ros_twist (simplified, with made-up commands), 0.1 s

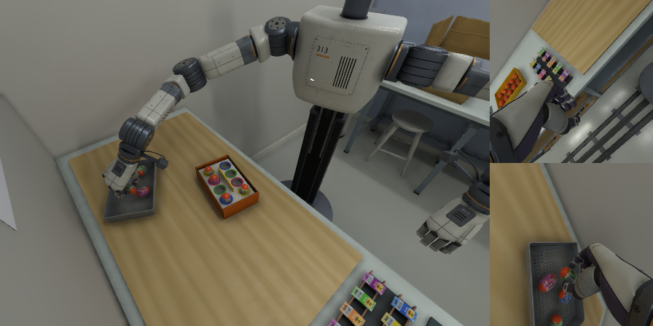R 683 -432 80, -18 -33 -93, 98 -3 -18, 16, tips 15 25 124, 15 68 125, 7 44 64, -10 42 57, -21 41 52. L 392 399 138, -27 16 -95, -82 48 31, 18, tips 15 -30 124, 21 -63 126, 4 -63 125, -13 -64 122, -28 -66 109. Base. Camera 897 130 688, -61 -35 -71, -52 86 2

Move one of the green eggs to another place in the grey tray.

right_twist: {linear: {x: 0.050, y: 0.014, z: -0.005}, angular: {x: -0.04, y: 0.03, z: 1.21}}
right_gripper: {position: 0.001}
right_thumb: {thumb_x: 0.000, thumb_y: 0.000, thumb_z: 0.000}
right_index: {index_x: 0.000, index_y: 0.000, index_z: 0.000}
right_middle: {middle_x: 0.000, middle_y: 0.000, middle_z: 0.000}
right_ring: {ring_x: 0.000, ring_y: 0.000, ring_z: 0.000}
right_little: {little_x: 0.000, little_y: 0.000, little_z: 0.000}
left_twist: {linear: {x: 0.000, y: 0.000, z: 0.000}, angular: {x: 0.00, y: 0.00, z: 0.00}}
left_gripper: {position: 0.018}
left_thumb: {thumb_x: 0.000, thumb_y: 0.000, thumb_z: 0.000}
left_index: {index_x: 0.000, index_y: 0.000, index_z: 0.000}
left_middle: {middle_x: 0.000, middle_y: 0.000, middle_z: 0.000}
left_ring: {ring_x: 0.000, ring_y: 0.000, ring_z: 0.000}
left_little: {little_x: 0.000, little_y: 0.000, little_z: 0.000}
cmd_vel: {linear: {x: 0.000, y: 0.000}, angular: {z: 0.00}}
